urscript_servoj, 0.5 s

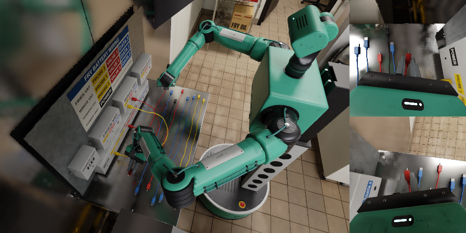R joints 87 25 -114 90 -118 94 -38, 640 -219 101, 21 -58 -79, -94 -33 -1, 14. L joints 85 44 -113 93 55 -89 135, 626 391 82, 15 59 -79, 97 -24 0, 14. Torso joints 641. Base. Camera 365 726 1043, 12 -60 -79, -96 -27 5
servoj([1.5194, 0.4308, -1.9811, 1.5726, -2.0639, 1.6430, -0.6600]) # right
rq_move(223) # right
servoj([1.4773, 0.7655, -1.9690, 1.6256, 0.9610, -1.5530, 2.3526]) # left
rq_move(223) # left
set_torso([0.641])
set_base([0.000, 0.000, 0.0000])

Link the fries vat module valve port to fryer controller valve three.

servoj([1.6459, 0.4299, -1.9673, 1.8214, -2.0959, 1.6512, -0.7990]) # right
rq_move(255) # right
servoj([1.5913, 0.8636, -2.0040, 1.8576, 0.8678, -1.4912, 2.1497]) # left
rq_move(255) # left
set_torso([0.637])
